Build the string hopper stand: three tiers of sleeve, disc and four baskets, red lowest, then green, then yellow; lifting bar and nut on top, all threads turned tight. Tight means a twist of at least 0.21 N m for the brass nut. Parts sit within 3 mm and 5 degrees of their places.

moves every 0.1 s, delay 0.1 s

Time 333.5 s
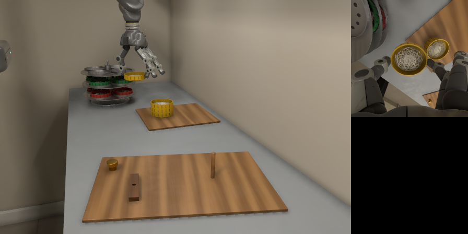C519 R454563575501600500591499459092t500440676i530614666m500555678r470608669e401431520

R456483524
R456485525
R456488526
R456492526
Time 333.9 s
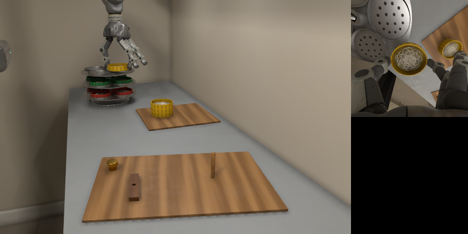C519 R435555586501600500591499459092t500440676i530614666m500555678r470607669e390424523

R458498526
R462501525500500501500
R471505519
R481507513e499504508
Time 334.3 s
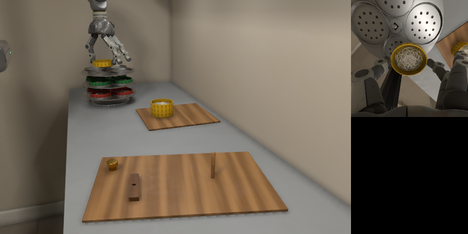C519 R416554598500600499591499459092t500440676i530614666m500555678r470607669e382422529

R492505506e502503503
Re502501500
hold
hold
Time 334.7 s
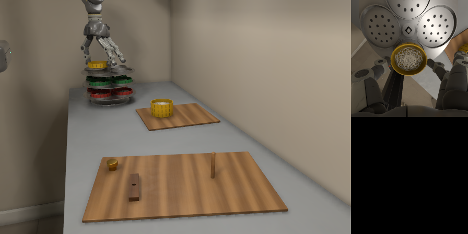C519 R411556601500600499591500459092t500440676i530614666m500555678r470607669e382424531

hold
R500507500
R500513500
R500513500
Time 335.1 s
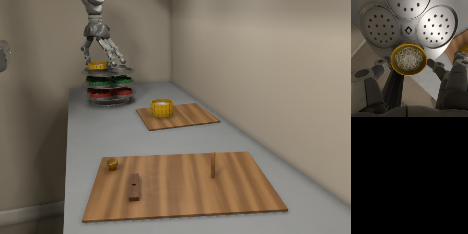C519 R411558601500600499591500459092t500440676i530614666m500555678r470607669e382424532

R500510500
R500509499
R500507499500501499500
hold
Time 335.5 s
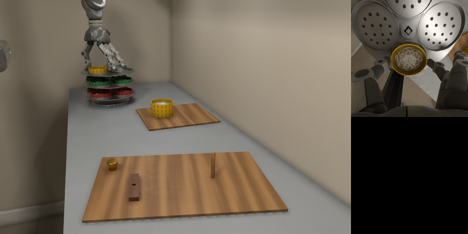C519 R412562601500600499591500459092t500440676i530614666m500555678r470607669e384426534

hold
hold
R500500500
Rt500503500m500496500
R500501500t500501500m500499500
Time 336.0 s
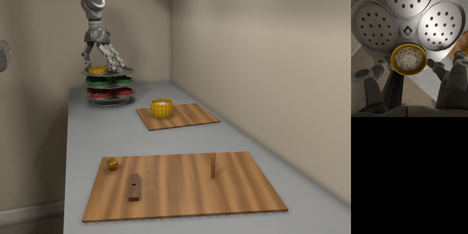C519 R412563601501600499591499458092t500440676i530614666m500555678r470607669e384427534

Rt500499500m500501500
Rt500498500m500502500
Rt500496500m500503500
Rt500495500m500504500
Rt500496500i500505496m500505500r500508495
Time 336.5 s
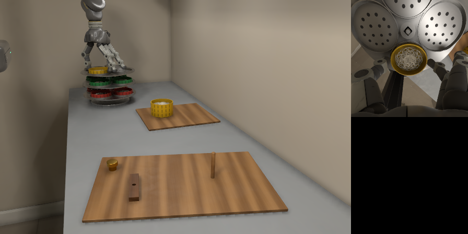C519 R412563601501600499591499458097t500437676i530614666m500558678r470607669e384427535

R500497499t500498500i500507494m500504500r500513492
R501493499500499500500i500508493r500514491
R507487496500497500500i500506495r500509493
R516483491500494500500i500504496r500504496
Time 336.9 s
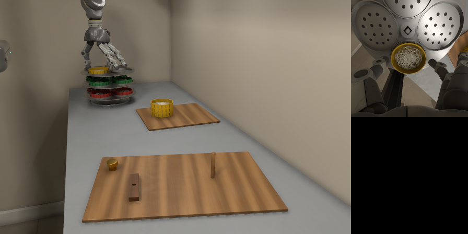C519 R412561601501600499591499460104t500435676i530621660m500562678r470621660e383426534

R529485483500489501500r500504496
R540488477500485501500
R546494474501483500500i500505496
R547501473501482500500i500505496
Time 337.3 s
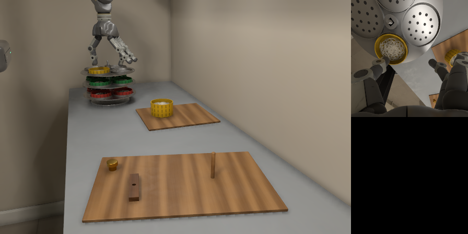C519 R426555593500600500597500477104t500435676i530619662m500562678r470620661e387424527

R547507473501482500500
R547511474501482500500
R546515474501482500500e530516483
R545517475501483500500e531519482
